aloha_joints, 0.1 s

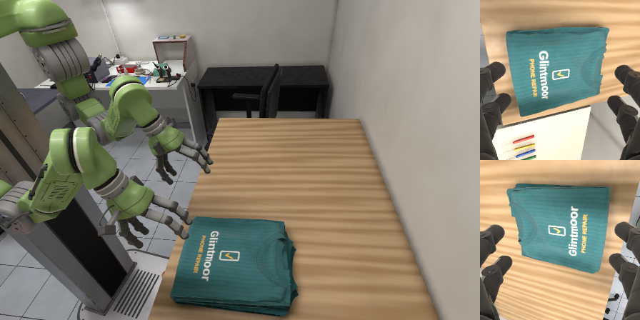R joints -6 -14 76 72 122 147 -63, 542 -140 310, 37 6 -93, -91 -17 -37, 110, tips 19 -63 147, 18 63 147, -18 63 147, -18 -63 147. L joints -24 -17 81 68 106 149 -34, 512 65 309, 37 6 -93, 91 17 37, 110, tips 18 63 147, 18 -63 147, -18 -63 147, -18 63 147. Torso joints 841. Base. Camera 846 -420 809, -26 72 -64, 96 28 -7
[-0.414, -0.297, 1.411, 1.195, 1.852, 2.597, -0.592, 0.87, 0.018, 0.063, 0.147, 0.018, -0.063, 0.147, -0.018, -0.063, 0.147, -0.018, 0.063, 0.147, -0.112, -0.240, 1.322, 1.264, 2.127, 2.569, -1.098, 0.88, 0.019, -0.063, 0.147, 0.018, 0.063, 0.147, -0.018, 0.063, 0.147, -0.018, -0.063, 0.147, 0.841, 0.000, 0.000, 0.000]

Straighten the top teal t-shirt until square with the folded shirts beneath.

done
